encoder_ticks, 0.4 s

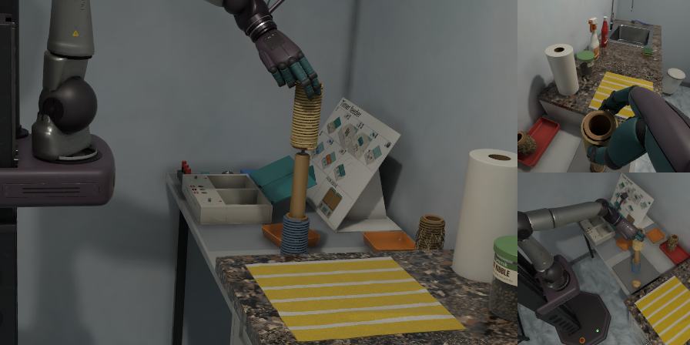R joints 36 3 40 108 126 -52 -49, 533 -91 443, 55 2 -84, 4 -100 0, 50, tips 15 14 124, 24 79 125, 6 78 125, -10 43 56, -22 42 51. Torso joints 724. Base. Camera -32 -1716 788, 27 92 -30, 96 -26 8
2460,2083,2506,3275,3483,1455,1488,50,15,14,124,24,79,125,6,78,125,-10,43,56,-22,42,51,724,0,0,2048

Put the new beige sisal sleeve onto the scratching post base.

2454,2091,2505,3294,3455,1467,1525,35,17,43,118,23,65,123,5,62,121,-10,43,56,-21,41,52,724,0,0,2048
